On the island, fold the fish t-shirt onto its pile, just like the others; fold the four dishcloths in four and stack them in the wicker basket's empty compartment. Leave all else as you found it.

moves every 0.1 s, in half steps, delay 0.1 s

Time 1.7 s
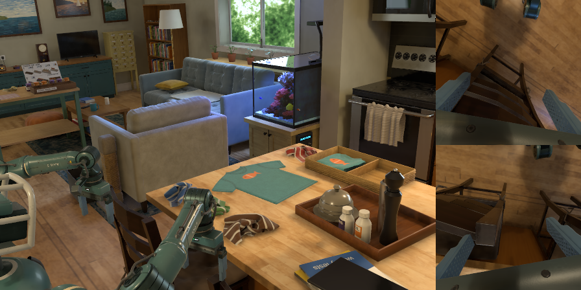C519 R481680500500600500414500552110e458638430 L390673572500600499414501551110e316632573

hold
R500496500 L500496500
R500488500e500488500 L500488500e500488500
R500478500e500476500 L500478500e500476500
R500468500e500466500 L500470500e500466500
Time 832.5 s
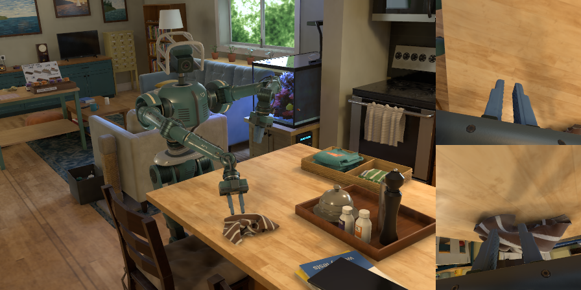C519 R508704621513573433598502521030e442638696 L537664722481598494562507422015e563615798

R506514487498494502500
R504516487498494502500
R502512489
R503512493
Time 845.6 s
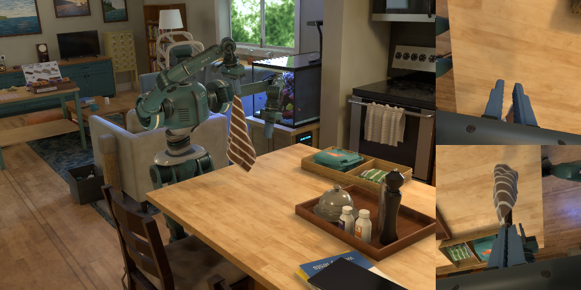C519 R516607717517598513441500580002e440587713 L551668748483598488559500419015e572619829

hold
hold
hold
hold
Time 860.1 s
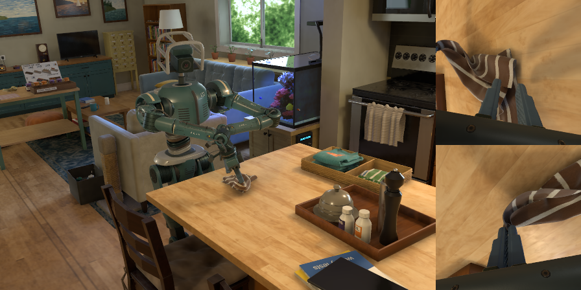C519 R515693672534594501498500600002e425625689 L504703728514570430486571569024e562659801

L500504500e497516507
L500510498e494526509
L500512498e494524509
L500510498e493522507
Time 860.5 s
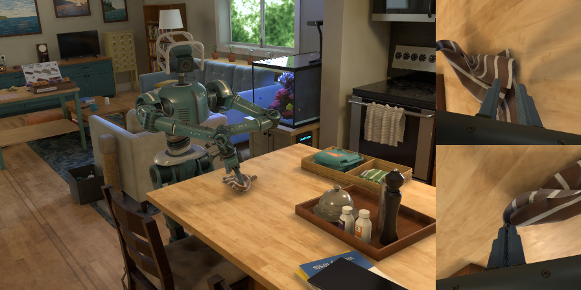C519 R515693672534594501498500600002e425625689 L504705728514571431486571569024e561663802

L500510498e493522507
L500510498e495518507
hold
L500502500
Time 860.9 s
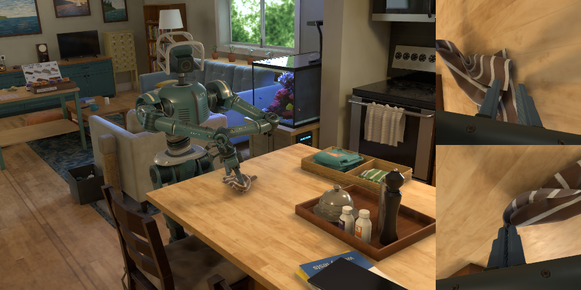C519 R515693672534594501498500600002e425625689 L503707728514571431487571569024e560666804

hold
hold
L501498496e496508503
L500498492e494512503
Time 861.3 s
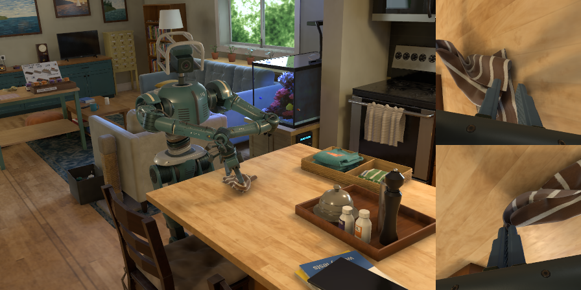C519 R515693672534594501498500600002e425625689 L503707727514571430487571569024e560667804

L500500492e492514502
L502498491e494514503
L502498491e494514503
L502500489e492514502
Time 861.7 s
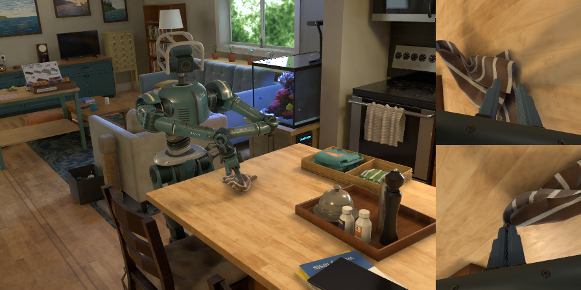C519 R515693672534594501498500600002e425625689 L504706725513571431487571569024e558670805

L502500489500498500500e492514502
L502498491e492512502
hold
L500500498
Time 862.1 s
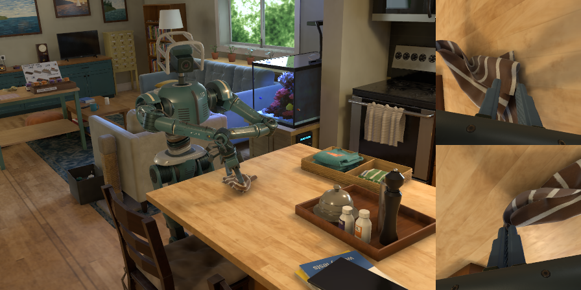C519 R515693672534594501498500600002e425625689 L504706724514571431486571569024e557672805

hold
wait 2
L500500502500500500476e499508506
L500502502e496514509
L501504504e494516509
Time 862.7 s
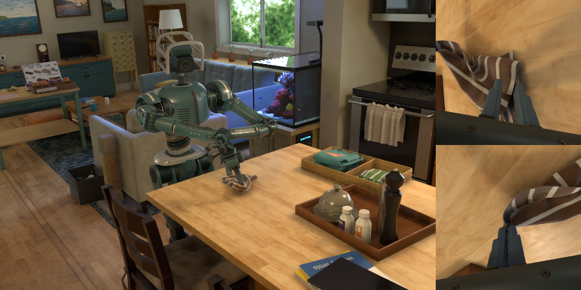C519 R515693672534594501498500600002e425625689 L504707724514571431486571569010e556674806

Le494516509
L498502502
L498502502e492516510
L501504504e491520514
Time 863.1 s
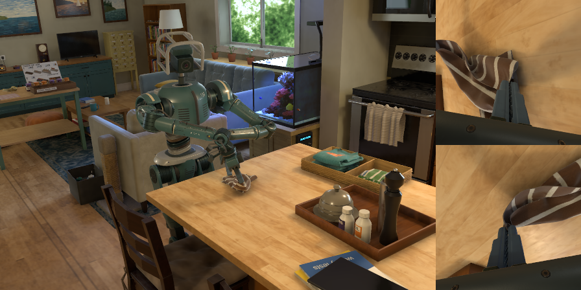C519 R515693672534594501498500600002e425625689 L504707724514571431486571569002e555677808

Le492516512
hold
hold
hold
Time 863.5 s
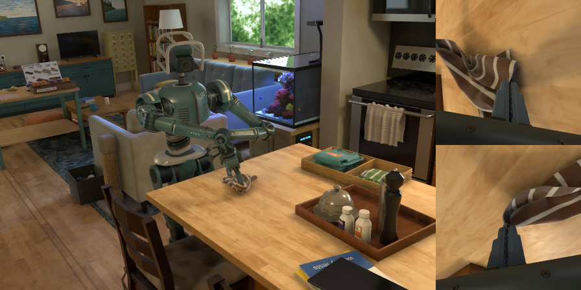C519 R515693672534594501498500600002e425625689 L504708725514571431486571569002e554679809

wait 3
R500494500502504500500 L500492500500504498500
R500490500504508501500 L502482502499508496500e501502506
R498486502504510501500 L504478501499508494500e500504508
R498486502504510501500 L504478499497508494500e501500506
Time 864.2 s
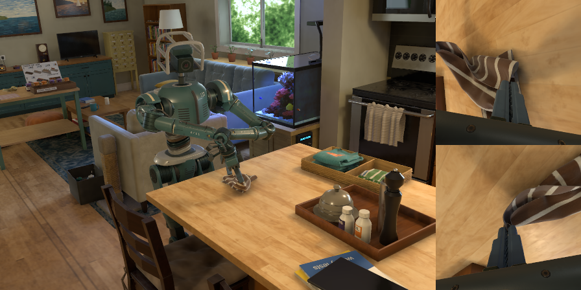C519 R514691672534594501502498600002e425624689 L504705725512570430490571570002e554680810

R498488500507510503500 L502478500497510494500e507494503
R498488500507508503500 L502480500499510494500
R498486502504508501500 L504478499499508494500
R498486500504510501500 L502478500499508496500
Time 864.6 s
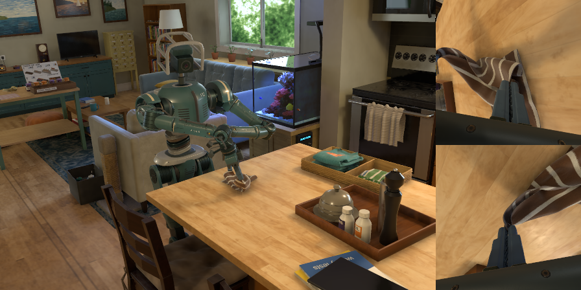C519 R514688673532595503509494599002e425623690 L505700725510569428498572569002e556678810

R498488500504510501500 L502478500499510496500
R498488502507510503500 L504478499497512494500
R494484503511516504500 L507474503496518491500
R493478504513524504500 L511468504497524486500
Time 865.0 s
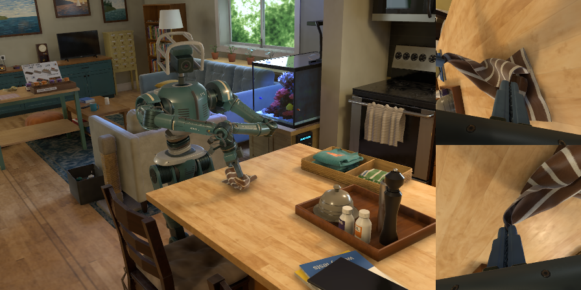C519 R514686673531595505517489598002e425621690 L505695725507567426507573568002e559674812

R491476504515528505500 L511466506497526484500
R491476504516530507500 L513466506495528485500e527456523
R491476504516528507500 L513466506495528485500e530452527
R491476504515528505500 L514466507497528484500
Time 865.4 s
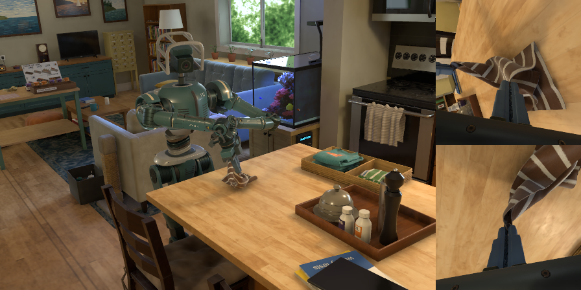C519 R512680674529595509538480590002e424619690 L508688726499565424528573562002e565664816

R490476502515528505500e494484503 L514466507497528484500
R488476502515528505500e494482503 L513466506495528485500
R491476504515528505500 L511466506495528485500
R491476504517528505500 L511466506497528484500
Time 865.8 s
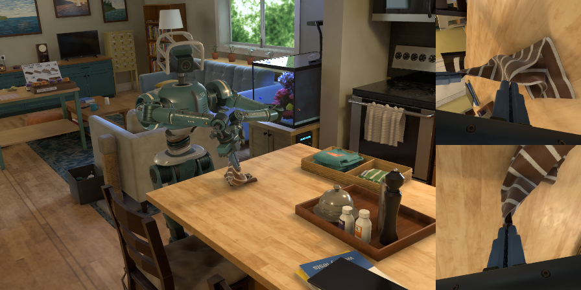C519 R509675674528595514558472577002e423616691 L511680727490563423549570552002e570655823

R491476504517528505500 L514468507497528482500
R491476504515528505500 L514470507497528482500
R493476504515528505500 L514470507497526484500
R491476504515528505500 L514468507497526484500
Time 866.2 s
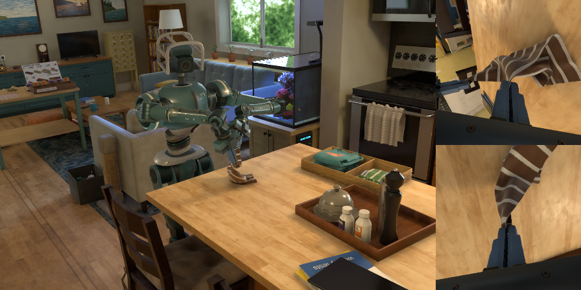C519 R507669675528594520574466558002e422614691 L514673729481563425567564537002e572648828

R487474509516528507500 L515468505495528485500
R486472513515526505500 L515470503495528485500
R487474515515526505500e482482502 L515470505497528484500
R485474515515528505500e482480502 L515470505497528484500
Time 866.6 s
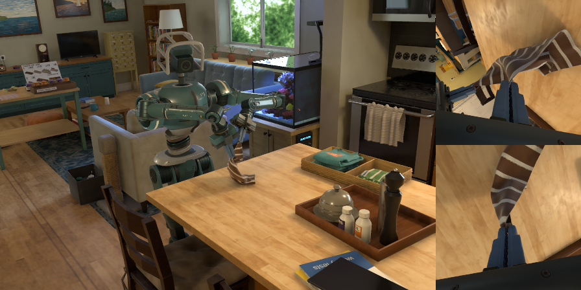C519 R505664677529592525585463537002e418611691 L517666730472563428580557520002e573642832

R484472513515528505500e480482502 L515472505497528484500
R484472513515528505500 L515472505497528482500
R485474515516528507500 L515470503497528482500
R486474513518528507500 L515470503497528484500
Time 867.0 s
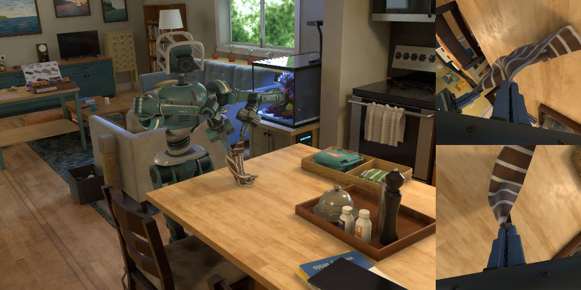C519 R501658680531590529593464512002e414607691 L521659731465565433588547500002e573638833

R486474513515528505500 L515470505495526485500
R486472513515528505500 L515472505495526485500
R485472515515528505500 L513470506497528484500
R487474515515528505500 L515470505497528484500
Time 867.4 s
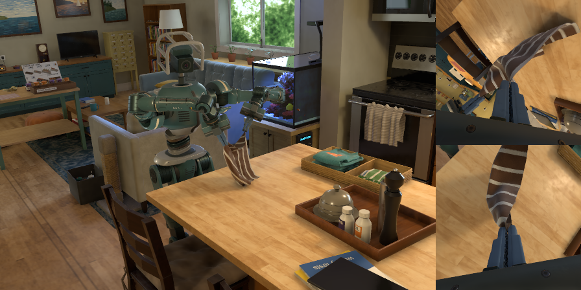C519 R498651684534588533594468487002e408605692 L524652733459567439591537480002e573636832

R486474513515526505500 L515470505495528485500
R486472513517528505500e477484507 L515472505497528484500
R485472515515528505500 L515472503497528484500
R483472518515526505500 L516474499497526484500
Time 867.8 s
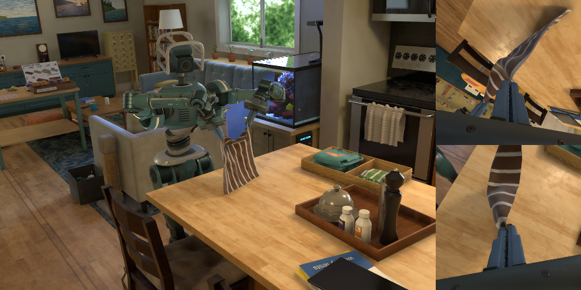C519 R495645686539585535590475464002e403602693 L527645734454571446588526459002e573634829

R483472520515528505500 L516474497497526484500
R483474520515528505500 L516472497495528485500e497480476
R483474518515528505500e469504500 L514474497495528485500
R483472518515528505500 L514476497497526484500
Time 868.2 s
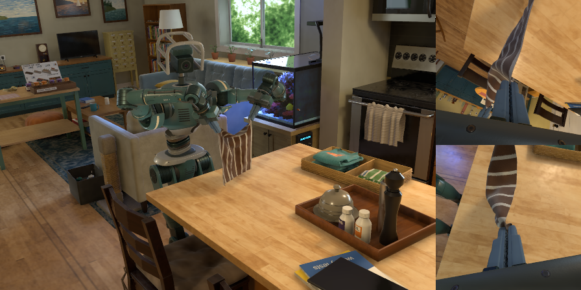C519 R492639691543583536580483443002e396601694 L531639733452575454579515441002e573631823

R483474518515526505500 L516474497497526484500
R483472518515526505500 L516472497497526484500
R483472518516528507500 L516474499497526486500
R485476517515526505500 L516476499495526487500
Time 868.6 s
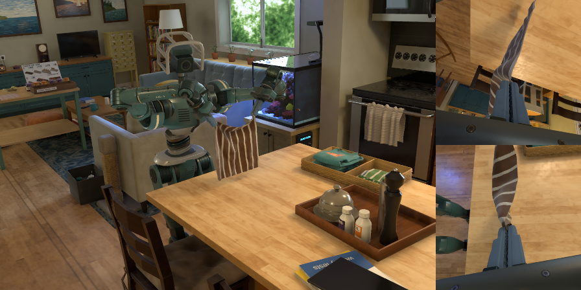C519 R488633695547580536567494426002e390599696 L534633733452579462566505425002e571627816

R492486510509516502500 L510486498498516490500
hold
R500500500 L500500500500500500500
hold
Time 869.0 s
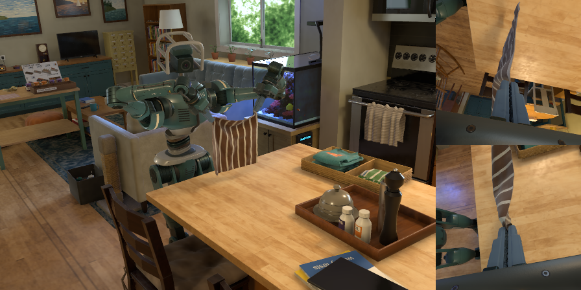C519 R486630696550579536559500419002e388599696 L536630732453581466559500419002e571626814

hold
hold
hold
hold
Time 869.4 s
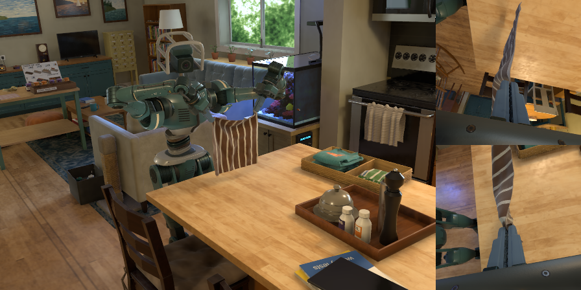C519 R486631696550579536559499419002e388599696 L536630733453581466559500419002e571626814

hold
hold
hold
hold
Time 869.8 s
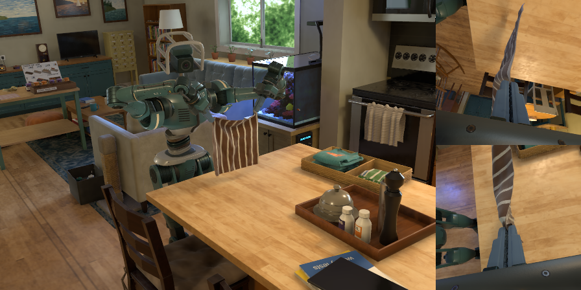C519 R486631696550579536559499419002e388599696 L536630733453581466559500419002e571626814

hold
hold
hold
hold
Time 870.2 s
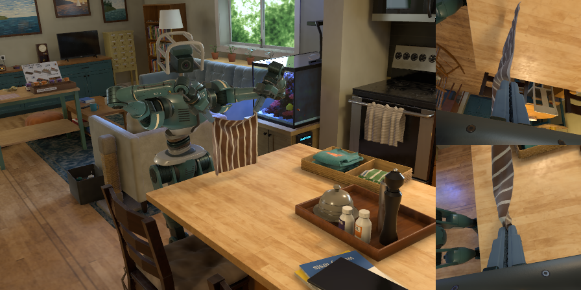C519 R486631696550579536559499419002e388599696 L536631733453581466559500419002e571626814

R503508495 L505508495
R506516489 L511516492
R507520484 L512522489
R507520484 L512520489
